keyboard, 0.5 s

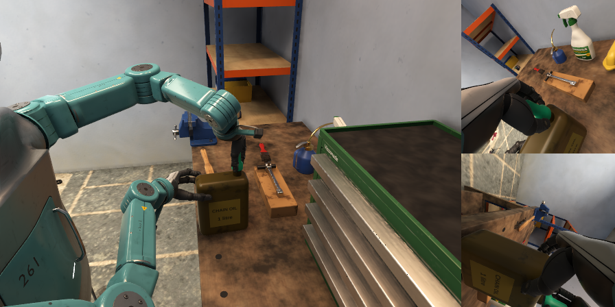R -87 495 712, 85 41 34, -34 -8 94, 65, tips 14 7 124, 19 86 125, 3 86 125. L 11 427 733, 1 100 0, -19 0 -98, 25, tips 14 -26 124, 24 -66 125, 7 -66 125. Camera 652, -1 47 88, 100 2 0

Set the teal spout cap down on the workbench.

R> x15 L> r21 x15
